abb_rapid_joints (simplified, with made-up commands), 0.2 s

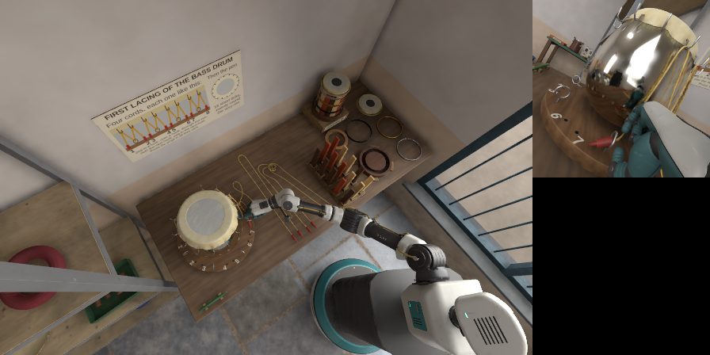R joints 36 37 63 81 -40 -47, 666 -454 57, 52 20 -83, 82 14 55, 13, tips 17 27 107, 17 67 108, 6 43 74, -10 40 66, -21 39 60. Torso joints 248. Base. Camera 648 -116 1405, -5 -38 -92, -100 6 3
MoveAbsJ [36.3,36.8,63.0,80.6,-39.8,-46.9], v10, fine, tool0;
g_MoveTo 13.4;
Set_thumb [17.5,26.9,106.5];
Set_index [17.3,67.1,107.6];
Set_middle [6.3,43.5,74.1];
Set_ring [-10.1,40.2,66.0];
Set_little [-21.5,39.3,59.8];
Set_torso [248.3];
Set_base [0.0,0.0,0.0];

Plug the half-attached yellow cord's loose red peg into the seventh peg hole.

MoveAbsJ [31.7,38.8,69.9,78.1,-38.6,-41.1], v150, fine, tool0;
g_MoveTo 13.6;
Set_thumb [17.4,26.4,105.8];
Set_index [17.5,67.8,107.7];
Set_middle [6.3,43.7,74.0];
Set_ring [-10.2,40.1,65.8];
Set_little [-21.0,39.3,59.5];
